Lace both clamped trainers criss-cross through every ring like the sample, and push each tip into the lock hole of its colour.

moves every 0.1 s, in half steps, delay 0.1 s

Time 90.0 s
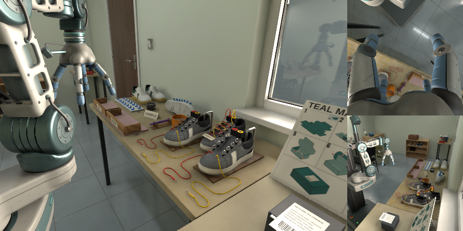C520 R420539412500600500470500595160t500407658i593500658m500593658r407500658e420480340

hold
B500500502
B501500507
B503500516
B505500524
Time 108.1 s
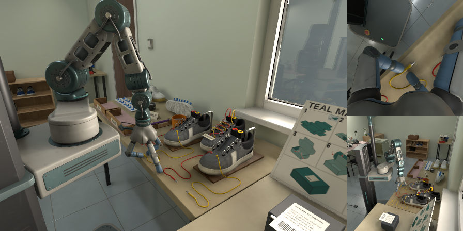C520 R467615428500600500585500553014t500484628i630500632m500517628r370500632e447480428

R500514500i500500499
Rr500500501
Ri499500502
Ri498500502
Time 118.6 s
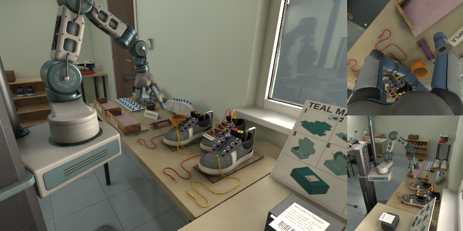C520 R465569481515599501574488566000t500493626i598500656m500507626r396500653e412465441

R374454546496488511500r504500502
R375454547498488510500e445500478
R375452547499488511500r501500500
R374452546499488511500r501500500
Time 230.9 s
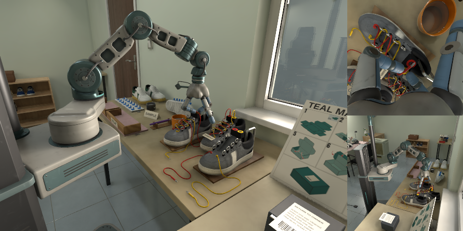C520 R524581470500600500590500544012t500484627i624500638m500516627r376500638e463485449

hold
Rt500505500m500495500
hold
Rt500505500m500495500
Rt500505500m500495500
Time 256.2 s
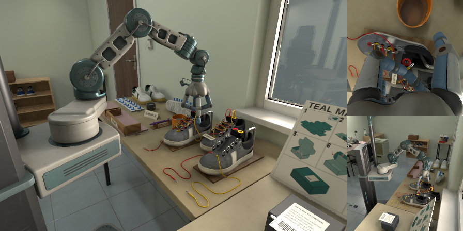C520 R524580471500600499600500498000t500492628i597500656m500508628r402500656e463483450

hold
hold
hold
hold
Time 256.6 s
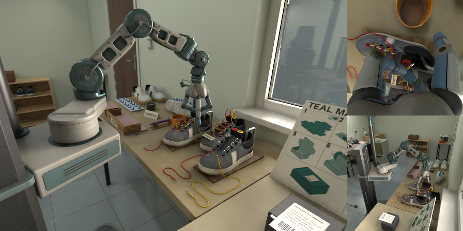C520 R524581471500600500600500498000t500492628i597500656m500508628r402500656e463484450

hold
Rt500505495m500492492
Rt500502498m500496497
Rt500499500m500501500
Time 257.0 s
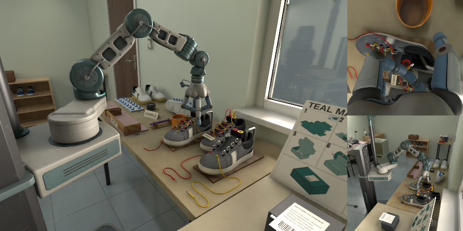C520 R524581471500600500600500498000t500492628i597500656m500508628r402500656e463483450

Rt500497500m500503500
Rt500495500m500505500
Rt500493500i510500495m500507500r490500495
Ri517500490r485500491
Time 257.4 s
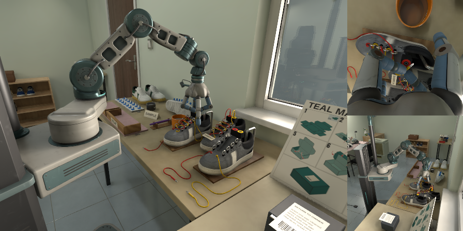C520 R524581471500600500600500498002t500489628i597500656m500510628r402500656e463483450

Ri521500487m500503500r485500491
Ri514500490r487500491
R500494500503500500500i511500491r487500490
R500488500506500500500i507500494r490500492
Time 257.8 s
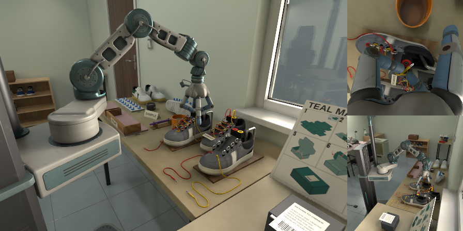C520 R524581471500600500600500498012t500484628i616500645m500515628r387500647e463483450

R502488499516500500500r493500494
R501492502531500500500
R500494500541500499500i501500499
R500496500547500500500
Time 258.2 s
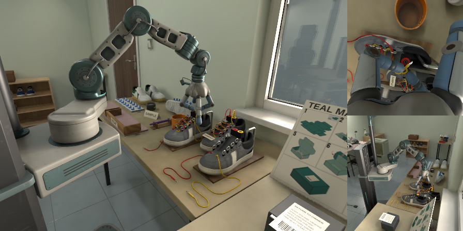C520 R524579472500599512600500498012t500484628i623500639m500515628r377500639e463481445

R500498503550500500500
R500498503550500500500
R500498503550500500500
R500498503551500499500
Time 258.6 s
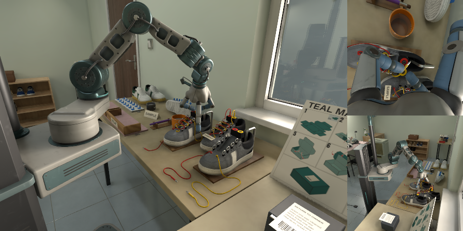C520 R524578473501590544600500498012t500484628i624500638m500515628r376500638e467481433

R501502502544500500500
R503506500531500500500
R500510500518500500500
R498510501
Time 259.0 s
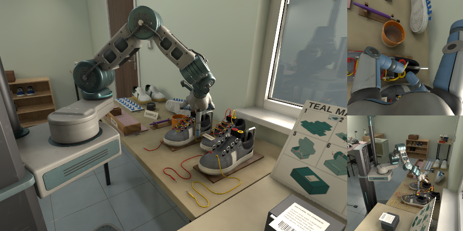C520 R524578474501573568600500498012t500484628i624500638m500515628r376500638e475486423

R499508498
R500504500
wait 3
Rt500505500m500495500
hold
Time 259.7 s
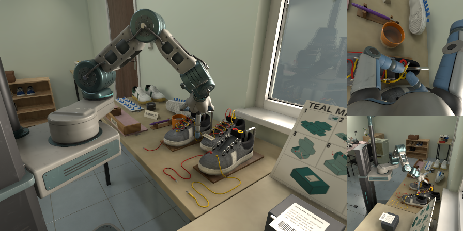C520 R524579474501571571600500498012t500484627i624500638m500515627r376500638e476487422

Rt500505500m500495500
Rt500505500m500495500
Rt500505500m500500501
Rt500500501m500499500
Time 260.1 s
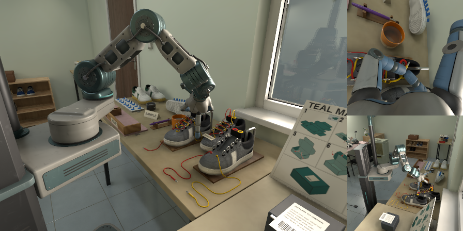C520 R524580474501571571600500498001t500490627i624500638m500510627r376500638e476487422

Rt500501498i497500502m500497497r501500501
Rt500502497i493500506m500494495r505500504
R500500500t500503496m500493494r507500506
R500494500i493500505r507500506
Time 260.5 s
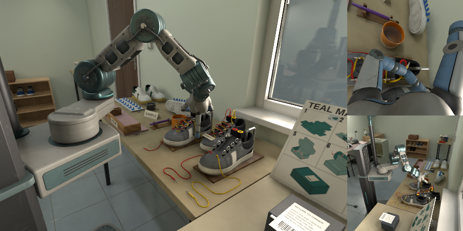C520 R524580474501571571600500498000t500492627i621500640m500509627r378500640e476488422

R500488500499500498500t500503498i493500505m500495496r507500505
R502480499493498495500t500502499i493500505m500497498r507500505
R502478496484496490500i493500505r507500505
R502484490470492483500i493500504r507500505e443472532
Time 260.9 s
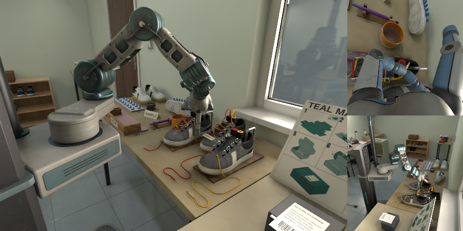C520 R524577474502572569600498499000t500491627i613500647m500509627r387500647e474486423

R503488487459490477500i493500504r507500504
R503490487453488472500i494500504r504500502
R507490486450486472500t500502498i495500503m500496497r503500502
R507492486448484476500t500503497i495500503m500495496r505500503
